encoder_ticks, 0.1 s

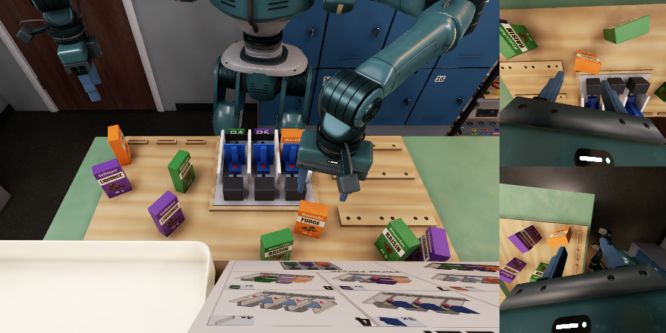R joints 119 69 -117 113 -81 88 -79, 402 -331 1044, -1 -1 -100, -86 -50 1, 62. L joints 97 34 -102 72 -81 85 -146, 564 224 1004, -1 0 -100, -5 -100 0, 67. Torso joints 436. Base. Camera 903 164 1447, -63 -15 -76, -21 98 -1
3404,2835,720,3336,1130,3044,1152,62,3154,2438,885,2869,1124,3011,384,67,436,0,0,2048

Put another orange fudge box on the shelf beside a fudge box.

3404,2836,720,3337,1131,3044,1152,62,3133,2408,885,2824,1116,2993,367,67,436,0,0,2048
